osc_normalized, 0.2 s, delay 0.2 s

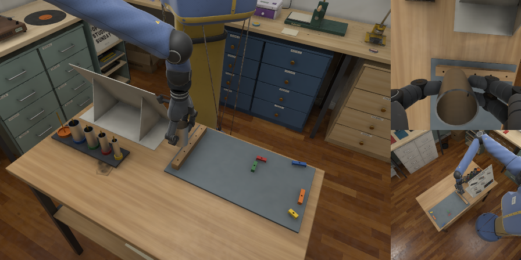R 625 -308 139, 1 1 -100, -73 69 0, 42, tips 0 -34 159, 15 29 160, -15 31 160. Base. Camera 1317 -474 853, -68 22 -70, 28 96 3

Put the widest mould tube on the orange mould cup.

[-0.027, -0.286, 0.082, 0.000, 0.000, 0.000, 0.64, 0.000, 0.000, 0.000, 0.000, 0.000, 0.000, 0.000, 0.000, 0.000, 0.000, 0.000, 0.000]
